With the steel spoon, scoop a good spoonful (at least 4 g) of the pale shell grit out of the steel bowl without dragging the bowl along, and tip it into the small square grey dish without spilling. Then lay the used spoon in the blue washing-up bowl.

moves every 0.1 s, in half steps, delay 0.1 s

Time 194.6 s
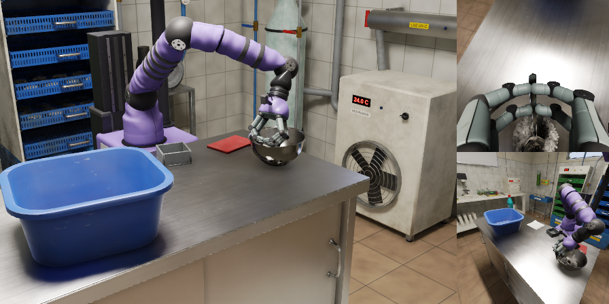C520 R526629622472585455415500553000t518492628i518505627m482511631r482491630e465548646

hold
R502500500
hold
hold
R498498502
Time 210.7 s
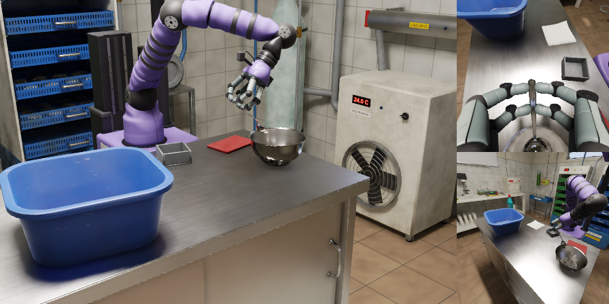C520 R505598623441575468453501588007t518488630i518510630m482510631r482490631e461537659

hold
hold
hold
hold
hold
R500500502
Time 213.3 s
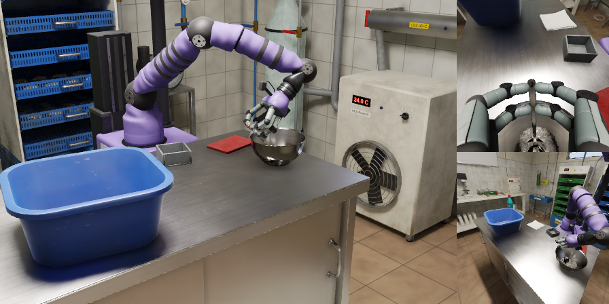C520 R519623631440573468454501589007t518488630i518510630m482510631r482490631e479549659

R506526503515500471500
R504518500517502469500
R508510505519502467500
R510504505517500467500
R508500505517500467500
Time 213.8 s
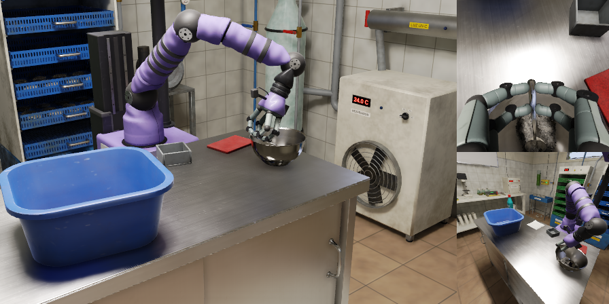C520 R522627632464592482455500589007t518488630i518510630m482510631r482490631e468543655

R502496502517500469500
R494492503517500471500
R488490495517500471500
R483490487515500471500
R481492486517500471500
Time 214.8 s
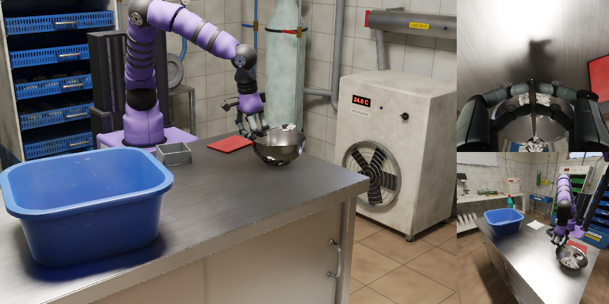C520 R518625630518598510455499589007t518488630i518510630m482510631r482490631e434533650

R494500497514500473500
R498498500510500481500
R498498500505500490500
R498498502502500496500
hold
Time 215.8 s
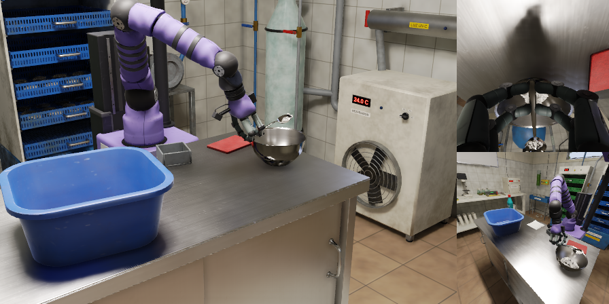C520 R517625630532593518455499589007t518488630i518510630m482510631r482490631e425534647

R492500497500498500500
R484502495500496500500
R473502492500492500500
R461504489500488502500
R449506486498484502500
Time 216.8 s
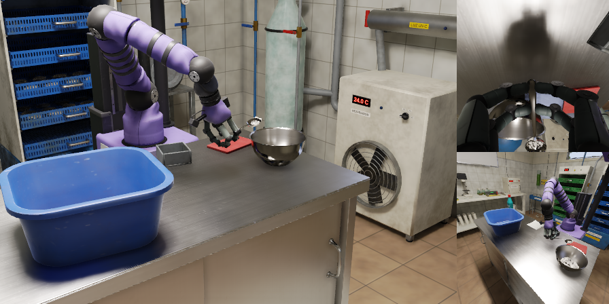C520 R493628624525594525432499573007t518488630i518510630m482510631r482490631e405542640

R425508480502474500500e427558466
R425512482500472500500e428564468
R427514486500472500500e430570472
R427516486502474500500e434576474
R427518488502476500500e436580478
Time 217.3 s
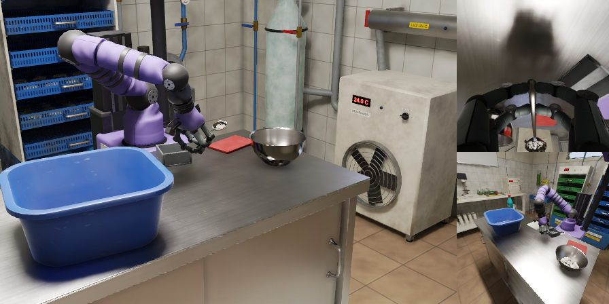C520 R469632619518593532414499551007t518488630i518510630m482510631r482490631e384560632

R427522490502478500500e433596480
R428524494502482500500e437608483
R430526496502488500500e443608491
R438524499502492500500e454596498
R448522500e463578505
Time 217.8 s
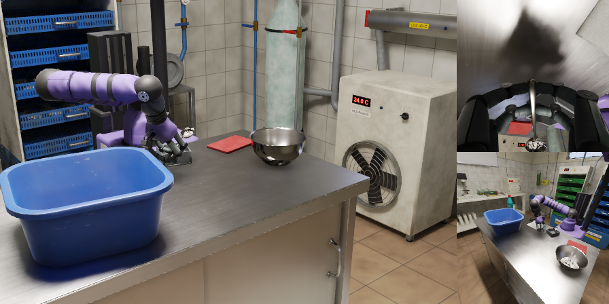C520 R452638618514593535409499541007t518488630i518510630m482510631r482490631e367588630

R458518500e471560508
R470514501500498502500e484542505
R480510500e488526505
R488506501e496516502
hold
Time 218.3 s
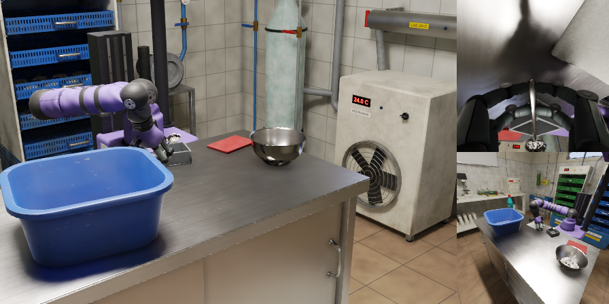C520 R444642618513593535408498539007t518488630i518510630m482510631r482490631e362599631

hold
hold
hold
R498500500
R498500498
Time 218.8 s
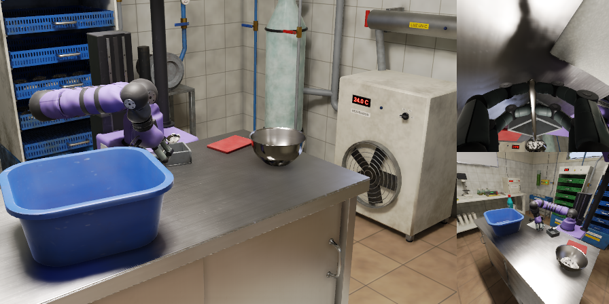C520 R444642618513593535408498539007t518488630i518510630m482510631r482490631e362599631

R498494498496500502500
R498488498491500507500
R498478498483500517500
R498466498474500524500
R500460500469498529500
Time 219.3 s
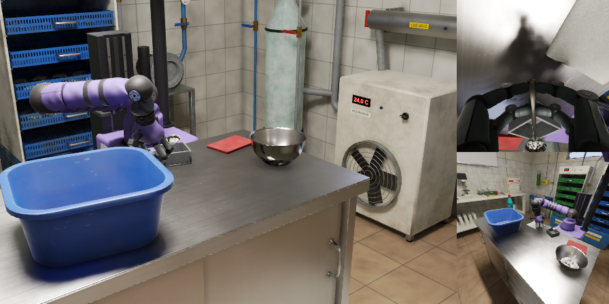C520 R443637617502597522409493540007t518488630i518510630m482510631r482490631e365589631

R502460500467498531500
R506458503467498533500
R507458507467498533500
R509458511467498533500e567394520
R515462511467496533500e579384533
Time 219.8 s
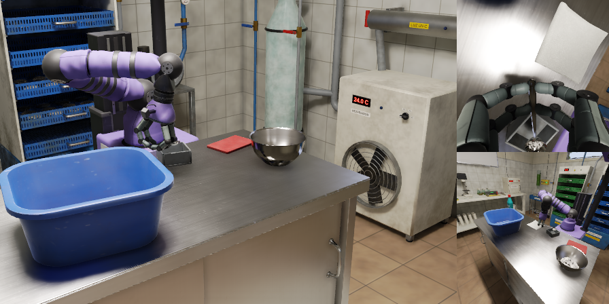C520 R443626617470595491413477543007t518488630i518510630m482510631r482490631e380563633

R521464514467496533500e593390538
R523466516469496533500e603400541
R523470518471498536500e613414544
R525474518471500536500e621430544
R525476518471500534500e618444548
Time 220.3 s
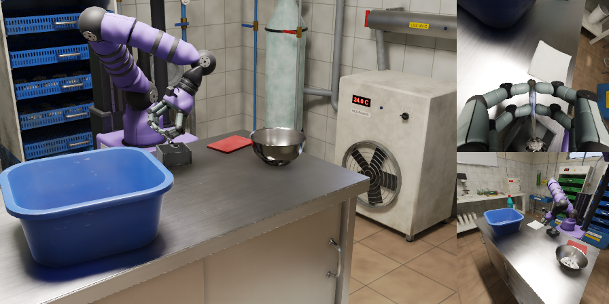C520 R449616621439570462424461551007t518488630i518510630m482510631r482490631e410537644

R522478520473498532500e614460546
R524482520475500532500e605480535
R524486520477500530500e600496523
R524490520478500528500e595506514
R524492520476500528500e593514510
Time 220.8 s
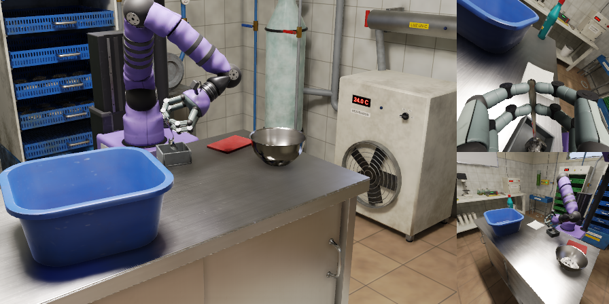C520 R455611625424541450435454560007t518488630i518510630m482510631r482490631e439532652

R526496524477500530500e593524510
R526498524477500530500e593528514
R527500518478500528500e592524530
R525500516480500526500e590520548
R517498515484500521500e570514546
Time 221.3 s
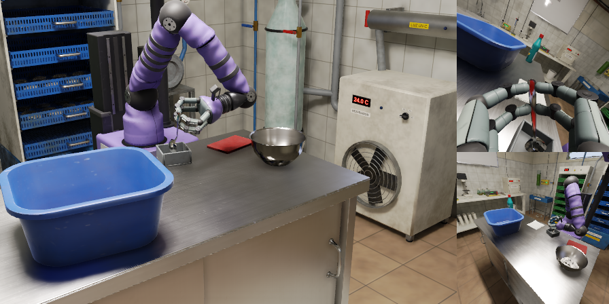C520 R462610630417507445449451571007t518488630i518510630m482510631r482490631e465538659

R511498511489500513500e545510532
R504500504e523506516
Re505502506
R500500502500498500500
hold
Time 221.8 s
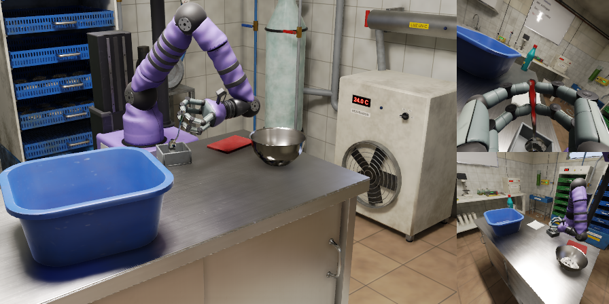C520 R463610632417499444451452573007t518488630i518510630m482510631r482490631e471540664

hold
hold
R502498500
R504498502
hold
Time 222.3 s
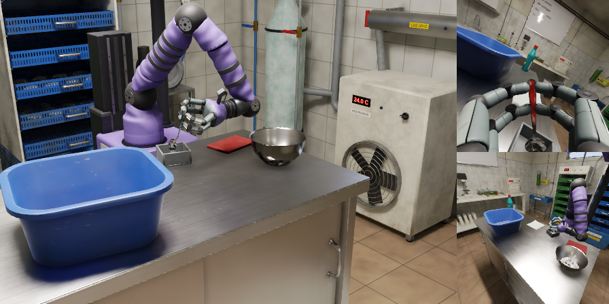C520 R464609632417500444451452573007t518488630i518510630m482510631r482490631e471540664

hold
hold
R498496500
R500492498502500498500e495490516
R500482498503498494500e486480523
R500472498503498490500
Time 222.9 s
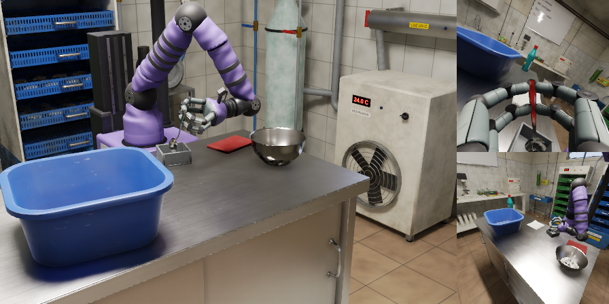C520 R464608632417501444450452573007t518488630i518510630m482510631r482490631e469537667

R503462494507496485500
R507454489510494479500
R509448487513492471500
R511446483515492465500
R518450479517490461500
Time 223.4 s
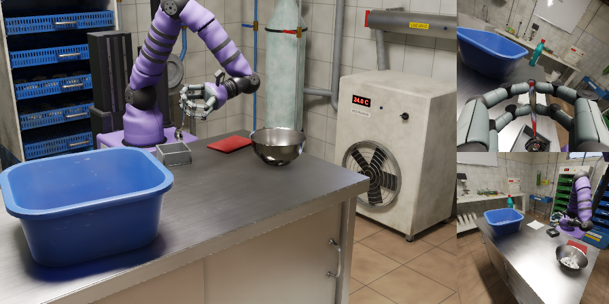C520 R466596628424526441435459565007t518488630i518510630m482510631r482490631e452525677

R524456478520488460500
R534462475518488457500
R542468474518488457500
R557476471515488461500
R569482470513488467500
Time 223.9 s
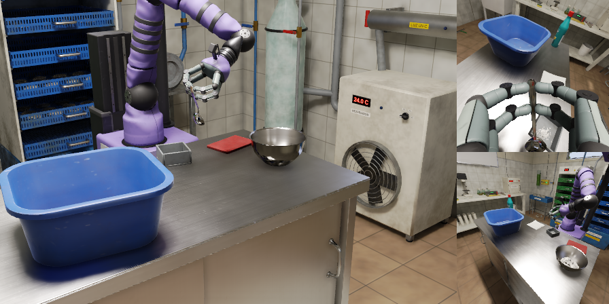C520 R476588622446559441418477552007t518488630i518510630m482510631r482490631e438519687

R583490469510490473500
R593498470506492480500
R599506474503494488500
R600512478501496492500
R598522480497494494500
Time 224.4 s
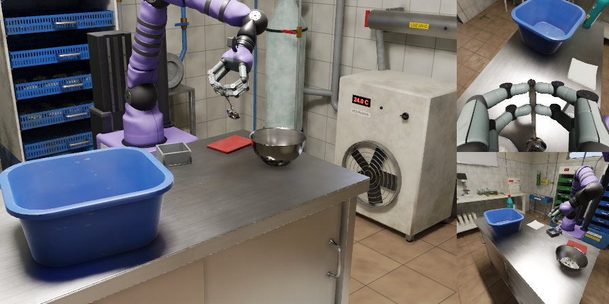C520 R501587614463573442411491545007t518488630i518510630m482510631r482490631e450524676

R590532480497494494500
R576536482499494492500
R562536483499494488500
R539528489499494488500
R523520494501496492500
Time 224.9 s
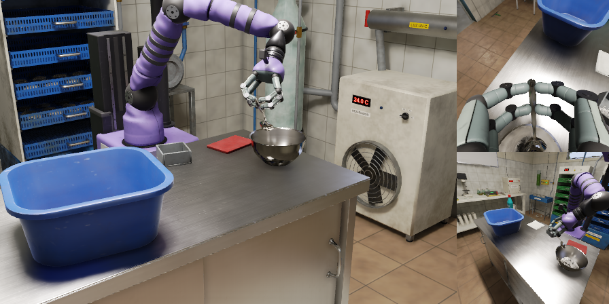C520 R523596608472574439409499541007t518488630i518510630m482510631r482490631e462532668

R508510499
R502502500500498498500
hold
R498498500
hold
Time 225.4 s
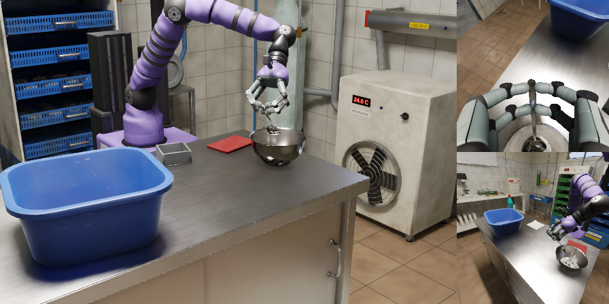C520 R525598608475575439408501539007t518488630i518510630m482510631r482490631e462533667

hold
hold
R498500500
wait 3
R503508508494500501500i500489494
R507522517486500505500
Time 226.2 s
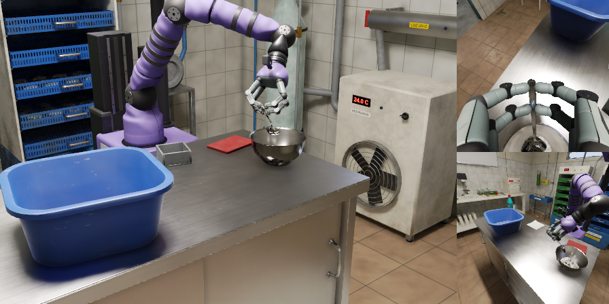C520 R524599608474574437408501539007t518488630i518510630m482510631r482490631e462533668

R510536527477500510500
R511546533473500512500
R511548531473498510500
R510548525479498508500
R505544516488500505500
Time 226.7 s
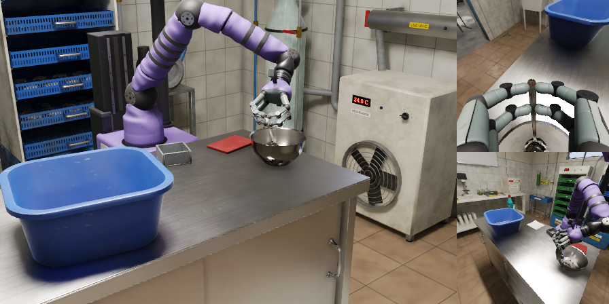C520 R527610615469555423408501538007t518488630i518510630m482510631r482490631e473538671

R503538508498500500500
R501530506506500497500
R501524506512500495500
R503520510519500494500
R505516514523500492500
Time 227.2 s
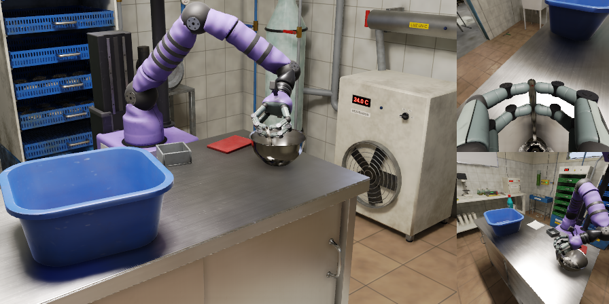C520 R528619618471561427408502538007t518488630i518511630m482510631r482490631e474540670

R506516521523500490500
R508518523523500490500
R507522517527500490500
R503524508531500489500
R502518504533500487500
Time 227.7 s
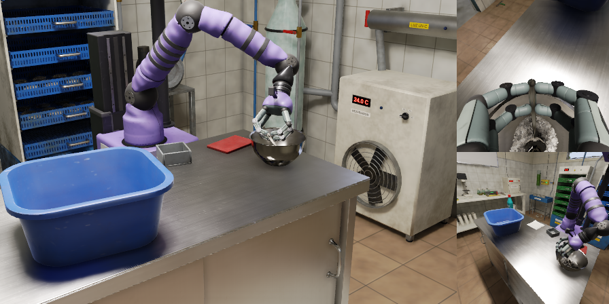C520 R530625623478580444408501539007t518488630i518511630m482510631r482490631e470538665

R503508508533500487500e469498467
R503502510533500487500
R501502508535500487500
R502498502533500487500
R498494496531500489500
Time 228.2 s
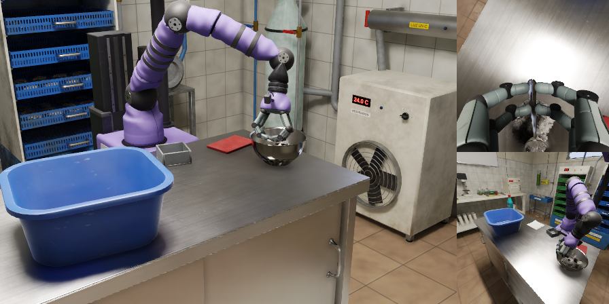C520 R531627625489596473408501539007t518488630i518511630m482510631r482490631e461538657

R495492488531500489500
R494490481529502488500
R492492481531502489500
R493494485533500487500e466524447
R493498485533500487500e460540428
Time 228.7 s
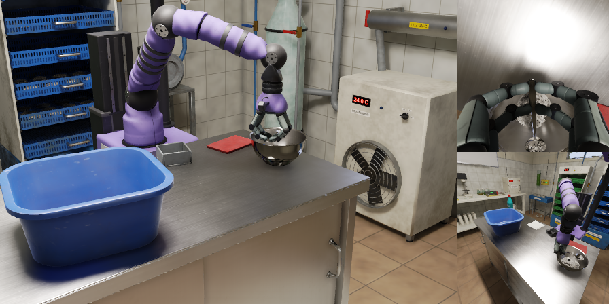C520 R530625622501600502408500540007t518488630i518511630m482510631r482490631e453542646

R493502487533500487500e457558418
R497502490533500487500e457570418
R497500492533500487500e462574427
R497500494527500490500e473562445
R498500496519500494500e483544466
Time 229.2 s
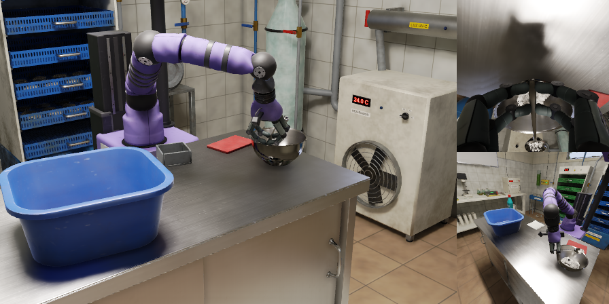C520 R529625620512594531408499540007t518488630i518511630m482510631r482490631e442559626

R500498500510500495500
hold
hold
R500500500
hold
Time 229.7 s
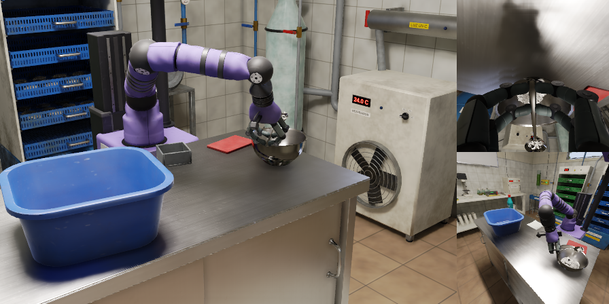C520 R529625620515593535408500540007t518488630i518511630m482510631r482490631e441562624

hold
R494498499e494506496
R488498501e487508491
R478496500e475510488
R466496499e463512485
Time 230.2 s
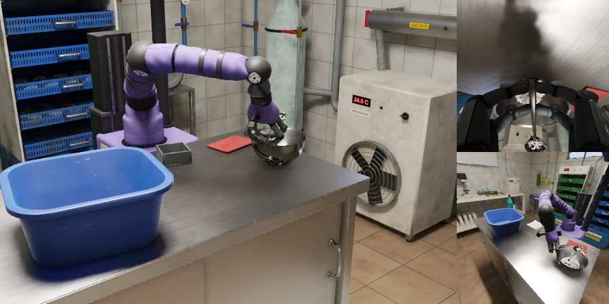C520 R527624620515593535408500539007t518488630i518511630m482510631r482490631e438563623

R452496498e450520480
R442494497e440522479
R434496496e433512488
R428496498e428510492
R424498499500502502500e424518492
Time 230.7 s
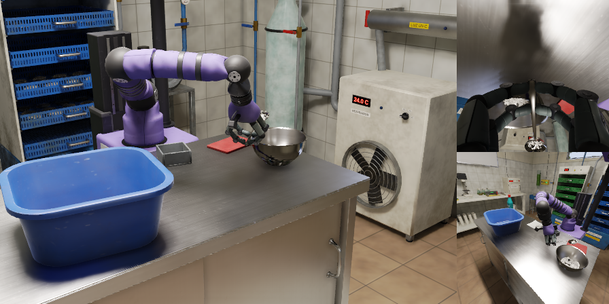C520 R508623620515593534408500540007t518488630i518511630m482510631r482490631e420567619

R424502498
R424506498502502500500
R424506499502504500500e423514505
R424510499500504500500e423530503
R424512499500504500500e427524510
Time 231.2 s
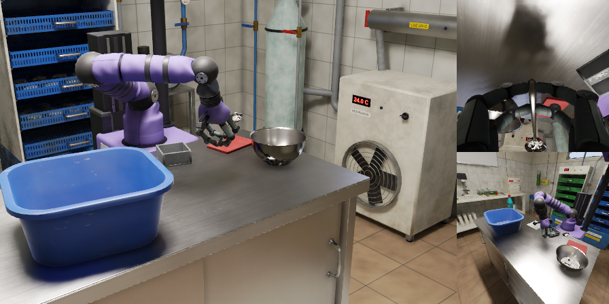C520 R489625620516593534410500543007t518488630i518511630m482510631r482490631e399571620

R426514500502504502500
R426514500502504500500
R426518500500504500500e428536516
R424520499500504500500e431546514
R428522498502504500500e434532522
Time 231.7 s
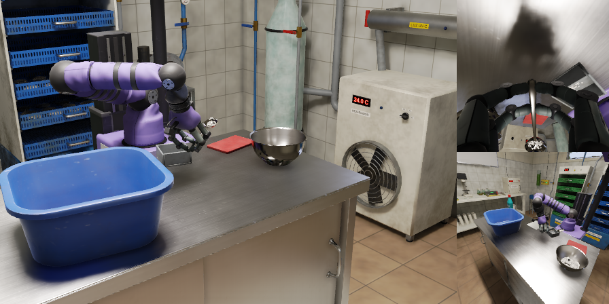C520 R466631620518593533412500547007t518488630i518511630m482510631r482490631e379579625

R428522500500504502500e439522529
R430526500500504502500e441520533
R432526498500504500500e443524533
R438524499502504500500e448546526
R444524501502504500500e456550522
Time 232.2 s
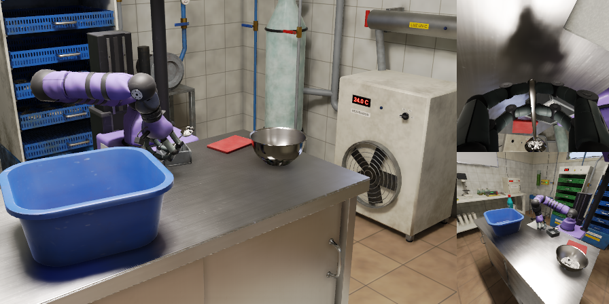C520 R449637620519593533414500550007t518488630i518511630m482510631r482490631e362587634

R456522500e466532521
R464516501500502502500e474516520
R476510500
R486506499
R494502499500500500500
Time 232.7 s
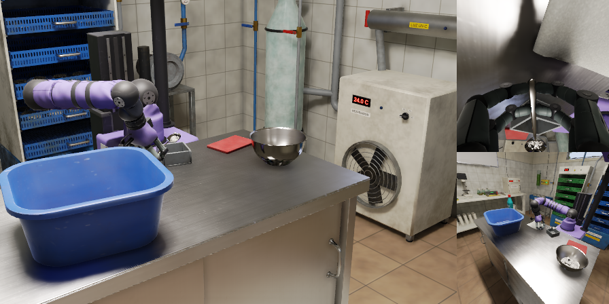C520 R440641620519593533414499552007t518488630i518511630m482510631r482490631e356593639

hold
hold
R498492500496502506500
R496486502491504511500
R494474503484506521500
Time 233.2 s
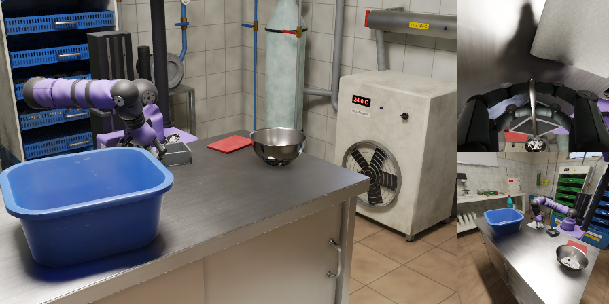C520 R439640620515594529415497553007t518488630i518511630m482510631r482490631e356589639

R490464501477508532500
R490460505475508538500
R493458507475508538500
R497458508474508540500
R501458510474508542500e570414502
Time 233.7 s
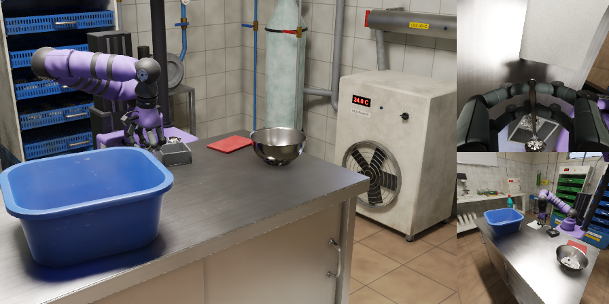C520 R436630620482598506424482562007t518488630i518511630m482510631r482490631e368564641

R505460512476508542500
R509462513478510542500
R513464515480510542500e611412520
R517468515482508543500e625406537
R519470516484510543500e633422538
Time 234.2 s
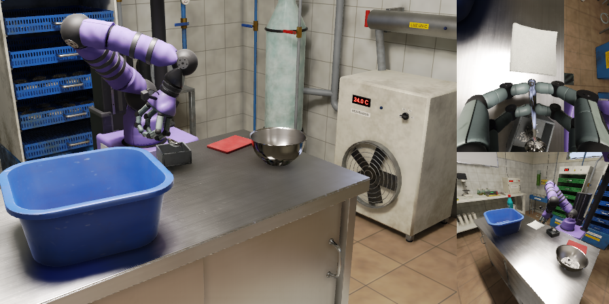C520 R438619624444582491440467573007t518488630i518511630m482510631r482490631e396540645

R519474514486512543500e630450527
R519478512488512541500e619474514
R521482512491512539500e606494503
R523484512493512538500e597508494
R525488510493512536500e591516490
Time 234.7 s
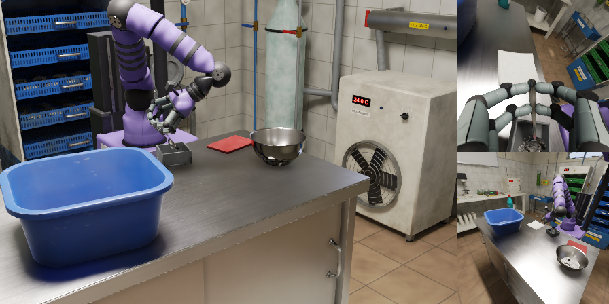C520 R443612627416553492465456583007t518488630i518511630m482510631r482490631e428534648

R523492508495510536500e587522489
R524494506497510536500e596520504
R526496506497510536500e608512529
R526498506497510534500e614514546
R524498504497510534500e616522552
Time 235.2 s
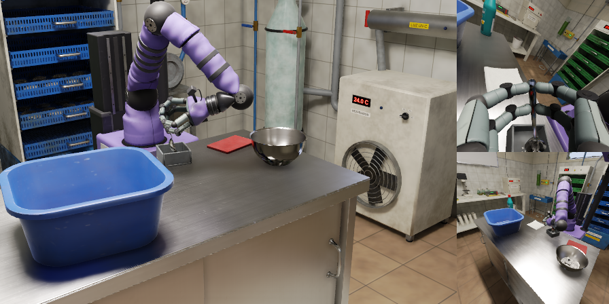C520 R449610629402521501490451587007t518488630i518511630m482510631r482490631e456539652

R522500502497510534500e614532556
R520500502498508526500e592534548
R514498501499504516500e559526533
R504498500499502510500e531514519
hold
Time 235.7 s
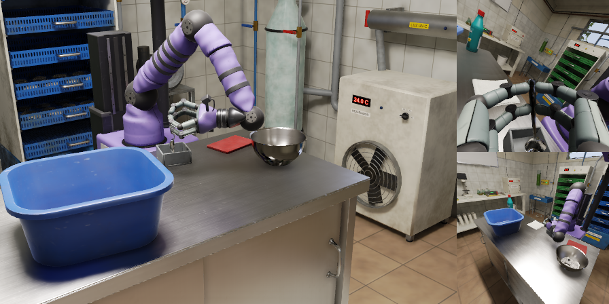C520 R454609630400500507506452588007t518488630i518511630m482510631r482490631e477546662

hold
hold
hold
hold
R500494500498500498500
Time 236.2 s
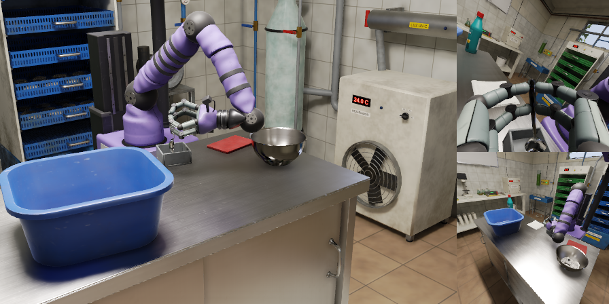C520 R454609630400500507506452588007t518488630i518511630m482510631r482490631e477546662

R502490500498500496500
R506484503497498492500
R508476505495498488500
R507466507494498479500
R509460507490498473500
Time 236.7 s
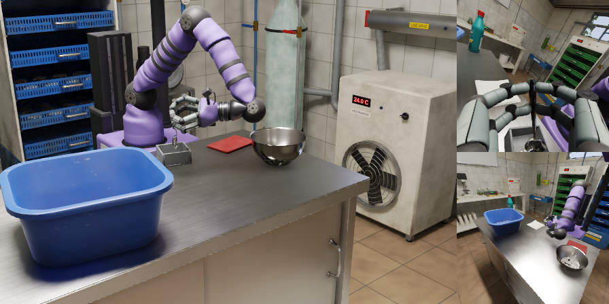C520 R455604630401511505500455589007t518488630i518511630m482510631r482490631e472540666

R511456509487498465500
R513458509487496459500
R513462509488496457500
R517468510486498455500
R521474508486500455500
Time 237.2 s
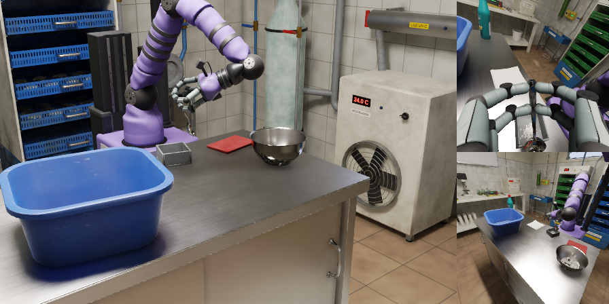C520 R460595633412548499483471594007t518488630i518511630m482510631r482490631e456526678

R527478508486500455500
R543480510487500459500
R561482509487502465500
R580486509488506475500
R592492508491508487500
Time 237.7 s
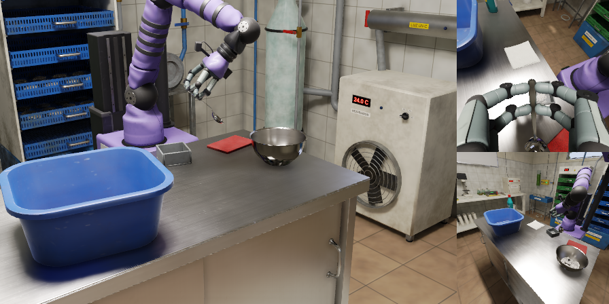C520 R478590635435575492479492597007t518488630i518511630m482510631r482490631e449522684

R600504509492510497500
R600514509492510503500i499488493m499486491r499514491
R584524509492508503500
R566532508492508499500
R542528506492506497500
